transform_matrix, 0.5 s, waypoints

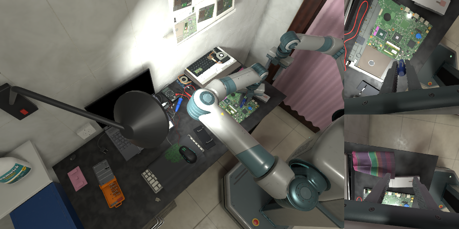R 497 -348 147, 0 0 -100, -100 1 0, 60. L 472 -66 153, 0 0 -100, -79 -61 0, 19. Base. Camera 252 577 1131, 39 -27 -88, -65 -76 -5
right matrix: -0.011 -1.000 -0.002 0.497 -1.000 0.011 -0.001 -0.348 0.001 0.002 -1.000 0.147; gripper: 0.060
left matrix: 0.612 -0.791 -0.003 0.472 -0.791 -0.612 -0.001 -0.066 -0.002 0.003 -1.000 0.153; gripper: 0.019
base: 0.000 0.000 0.000

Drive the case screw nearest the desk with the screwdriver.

right matrix: -0.011 -1.000 -0.002 0.497 -1.000 0.011 -0.001 -0.347 0.001 0.002 -1.000 0.147
left matrix: 0.998 -0.063 -0.002 0.452 -0.063 -0.998 -0.001 -0.049 -0.002 0.001 -1.000 0.150; gripper: 0.000
